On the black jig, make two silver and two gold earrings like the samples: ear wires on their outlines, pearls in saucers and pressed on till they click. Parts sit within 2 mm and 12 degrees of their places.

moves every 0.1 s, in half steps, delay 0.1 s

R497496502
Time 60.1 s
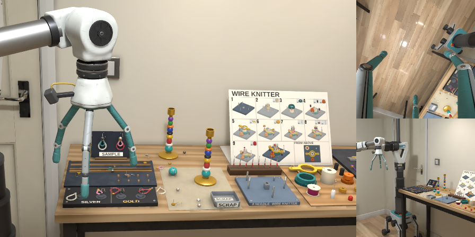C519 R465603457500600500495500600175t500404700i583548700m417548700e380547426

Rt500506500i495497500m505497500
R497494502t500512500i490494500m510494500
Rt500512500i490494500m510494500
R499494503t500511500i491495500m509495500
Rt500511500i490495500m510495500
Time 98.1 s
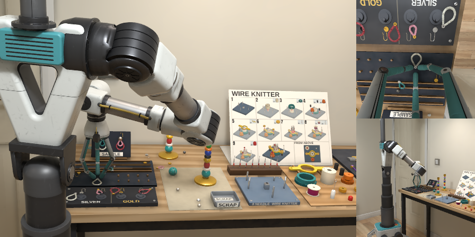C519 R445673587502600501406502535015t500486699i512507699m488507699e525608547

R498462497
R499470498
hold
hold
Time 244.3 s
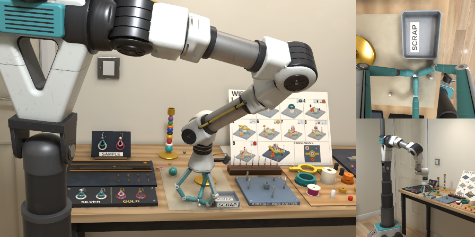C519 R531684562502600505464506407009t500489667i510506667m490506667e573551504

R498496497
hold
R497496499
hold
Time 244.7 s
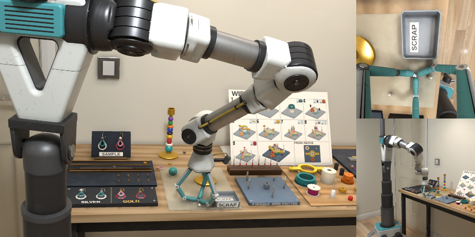C519 R531684562502600505464506407009t500489667i509505666m491505666e573551504

hold
Rt500501500i498499500
R499496498m501499500
R499486498
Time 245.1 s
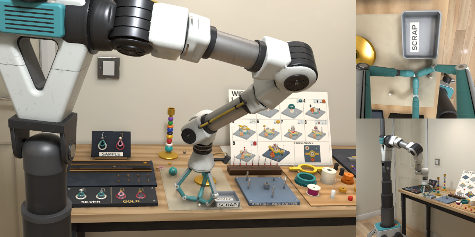C519 R531684562502600505464506407008t500490666i509505666m491505666e573551504

R495472499
R473460498500498500500t500502499m502499499
R444456496500496500500
R406458495500492500500i499499499
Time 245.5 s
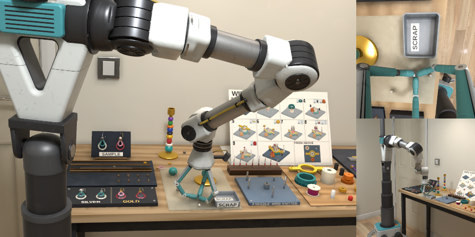C519 R530681562502600505465506407007t500490667i509505667m491505667e573550503

R377462497500488500500
R358468496500486500500
R348470495500484500500
R345474495500484500500e462544588
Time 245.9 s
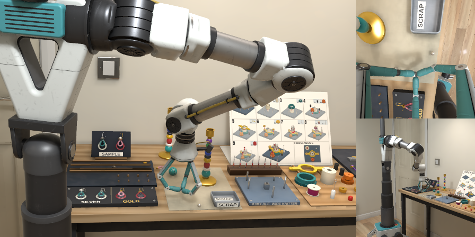C519 R514675562501600505470506405007t500490667i509505667m491505667e572553509

R344478496500484500500
R344484496500484500500
R344488496500484500500
R343492494500484500500
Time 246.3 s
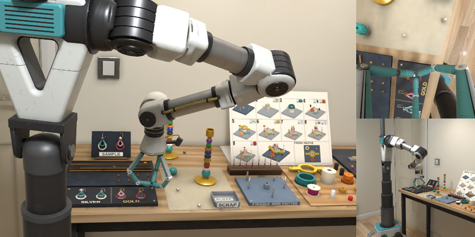C519 R490672561501600505478506403007t500490667i509505667m491505667e564561524

R343494494500484500500
R351500493500484500500
R366506494500486500500
R402520496500490500500
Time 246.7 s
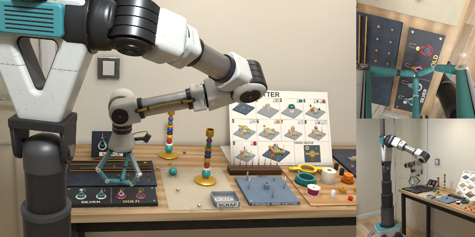C519 R466671561501600505487506401007t500490667i509505667m491505667e550572540

R438530497
R468526498501496502500
R486516497501498502500
hold
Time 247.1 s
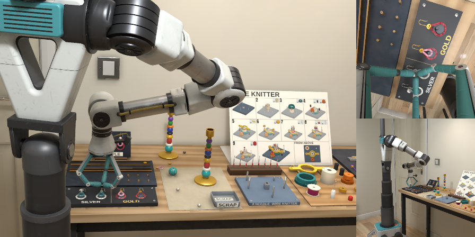C519 R453675560501600505491505401007t500490667i509505667m491505667e540578547

hold
hold
hold
hold
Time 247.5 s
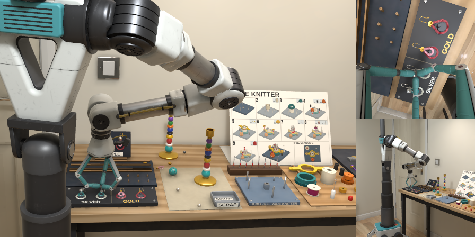C519 R453676560500600506492506401007t500490667i509505667m491505667e540579547

hold
R497504499
R496510498
R496516498
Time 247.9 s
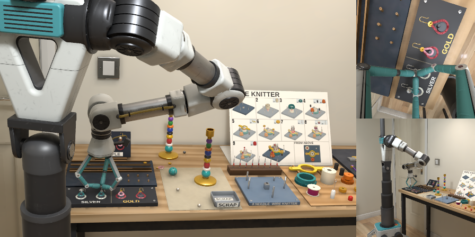C519 R453676560500600506491506401007t500490667i509505667m491505667e540579547

R496518498
R497514499
hold
hold
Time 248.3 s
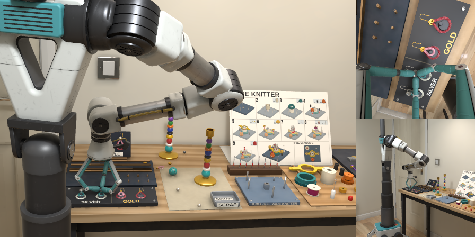C519 R452679560500600506492506401007t500490667i509505667m491505667e539580547

hold
hold
hold
hold
hold
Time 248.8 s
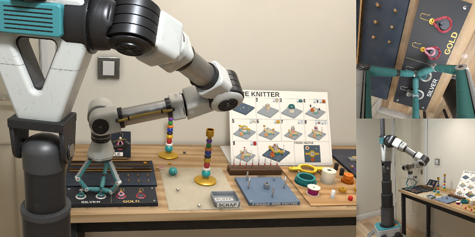C519 R452679560500600506492506401007t500490666i509505667m491505667e539580547

hold
hold
hold
hold
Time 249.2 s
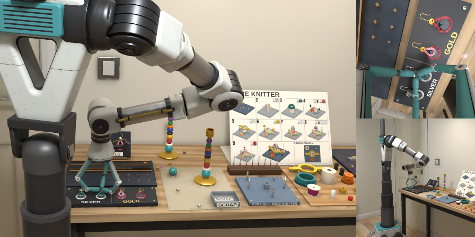C519 R453679560500600506492506401007t500490666i509505667m491505667e539580547

hold
hold
hold
hold
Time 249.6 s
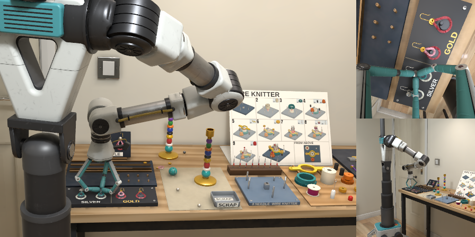C519 R453679560500600506492506401007t500490666i509505667m491505667e539580547

hold
hold
hold
hold
hold
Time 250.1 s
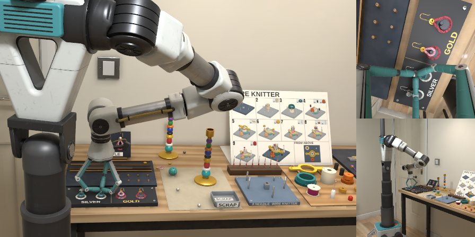C519 R453679560500600506492506401007t500490666i509505667m491505667e539580547

hold
hold
Rt500501500i497500499
hold
hold
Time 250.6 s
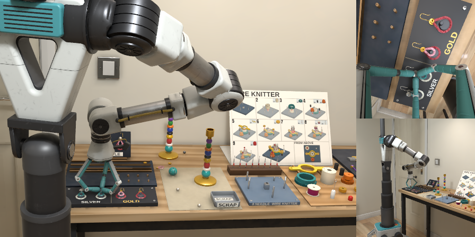C519 R453679560500600506491506401007t500490667i508506667m491505666e539580547

hold
hold
Ri499498499
hold
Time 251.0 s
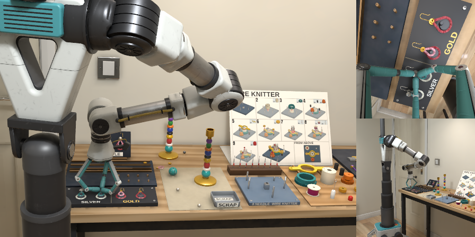C519 R453679560500600506492506401007t500490667i508506666m492505666e539580547

hold
hold
hold
hold
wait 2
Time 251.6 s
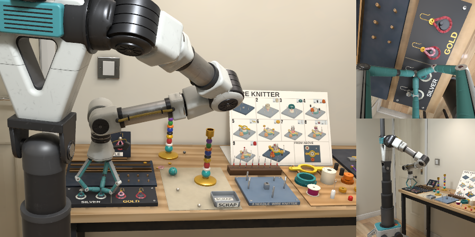C519 R453679560500600506491506401007t500490667i508506666m492505666e539580547

hold
hold
hold
hold
hold
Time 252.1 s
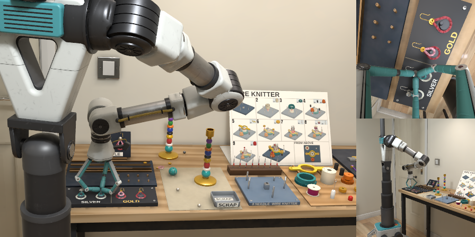C519 R453679560500600506491506401007t500490667i508506666m492505666e539580547

hold
hold
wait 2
Ri500498500m501499500
hold
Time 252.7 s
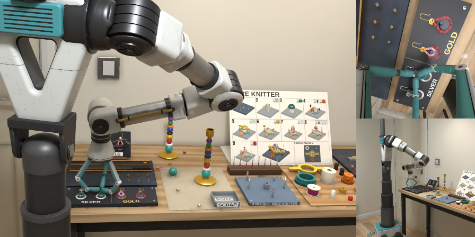C519 R453679560500600506492506401007t500490667i508505666m492505666e539580547

hold
hold
hold
R498500497
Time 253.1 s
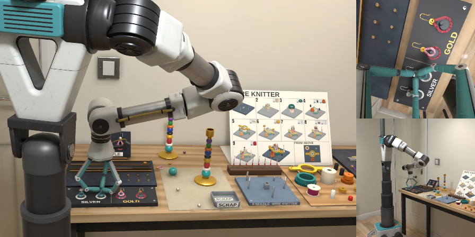C519 R453679560500600506492506401007t500490667i509504667m491505667e539580547

hold
hold
hold
Ri498500499m501498499
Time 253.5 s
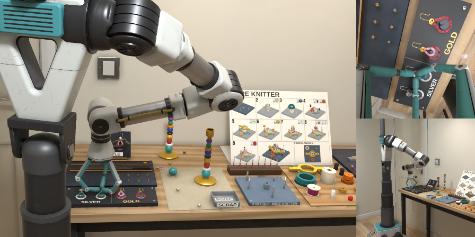C519 R453679560500600506491506401007t500490667i509504667m491505667e539580547

Rt500501500i499500500m501499500
Rt500501500i500500501m501500500
Rt500499500i501500500m499501500
Rt500498500i502501500m498501500
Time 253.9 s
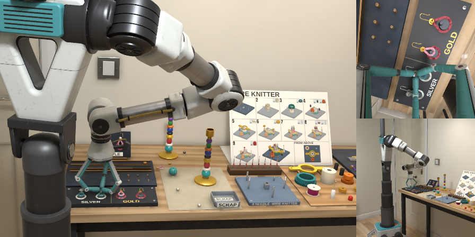C519 R452679560500600506492506401008t500490667i509505667m491505667e539580547

Rt500497500i503501500m497502500
Rt500496500i503502500m497502500
hold
Ri501502500m498501500
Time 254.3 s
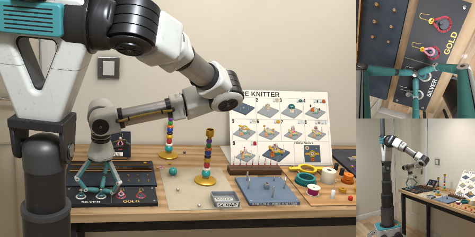C519 R453679560500600506491506401015t500486667i512506667m488507667e539580547

R498494501t500499501
R497488502500502500500i500501501m499500501
R505482513500508500500
R523482531500520500500e521476497
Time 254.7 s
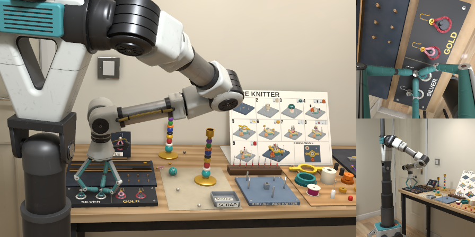C519 R452678560500600506491506401018t500484668i513508667m487508667e539580547

R549476550500528500500
R576464569500536500500
R598454581500530500500
R612450589500514500500
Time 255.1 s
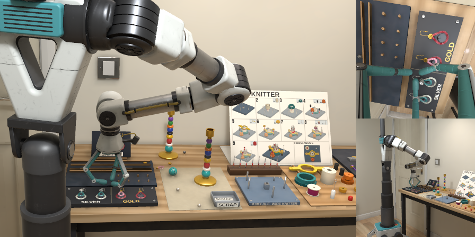C519 R463673570501600505474505404018t500484668i513508668m487508668e546573544

R616452594500494500500
R618458593501474497500
R616466594501466497500
R615472599501466497500
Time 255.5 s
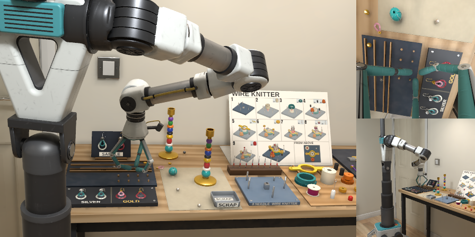C519 R481667585501600505482505402018t500484668i513508668m487508668e555561540

R610482607501484497500
R600494613502508499500
R587516618500528500500e489490521
R574536619500540500500e470508539
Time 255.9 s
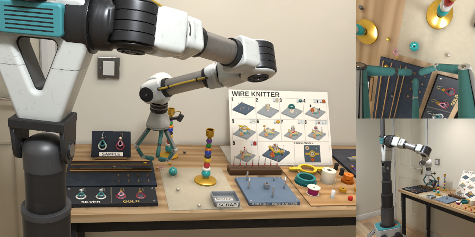C519 R496666600501600505486505401018t500484668i513508668m487507668e558556539

R557554619502540499500e454522551
R537562617502536499500
R522560603502530499500
R509546585503522501500
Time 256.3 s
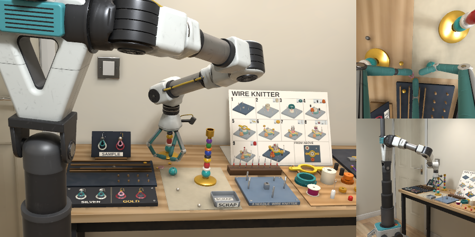C519 R505674619502600504466505406018t500484668i513508668m487507668e551558547

R503528559503516501500
R498514532
hold
hold
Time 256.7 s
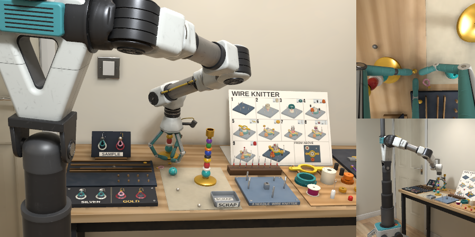C519 R506679628502600505458505409018t500484668i513508668m487507668e544563553

hold
hold
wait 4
R499508498
R499518498
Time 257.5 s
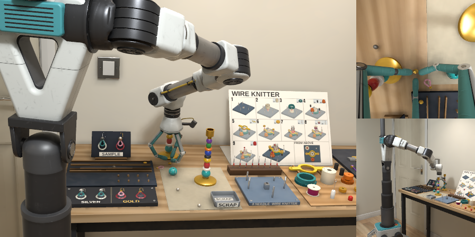C519 R506680629502600505458505409018t500484668i513508668m487507668e543563553

R496526498
R496526498
R496520498
R498510497501500497500
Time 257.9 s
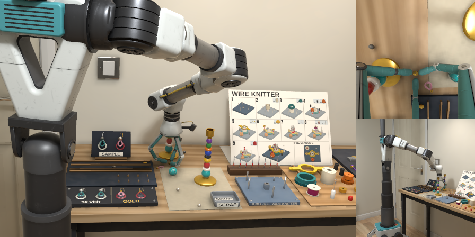C519 R506684629502600505458505409018t500484668i513508668m487507668e542565554

hold
R499500498t500503500i498498500m503499500
R499500498500500500500t500505500i496497500m505498500
Rt500505500
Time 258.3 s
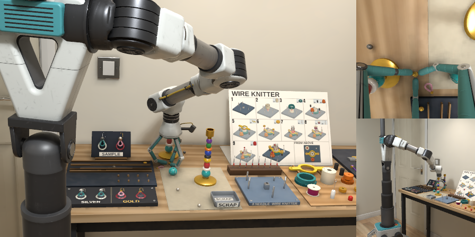C519 R506684629503600505458506409015t500486668i512507667m488507667e541566554

Rt500505500i496498500m504497500
Rt500501499i498499499m501499499
Rt500501498i497499498m503498498
hold
hold
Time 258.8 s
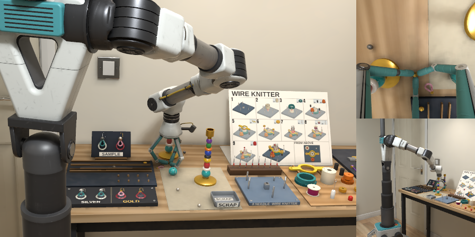C519 R506684629503600505458506409009t500489667i510505667m490505667e541566554

R499496498t500501500m502499499
hold
R499494498
hold
hold
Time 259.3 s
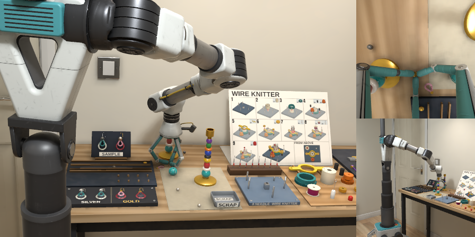C519 R506684629503600505458506409007t500490666i508505666m491505666e541566554

hold
hold
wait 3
R498482497
R496468493
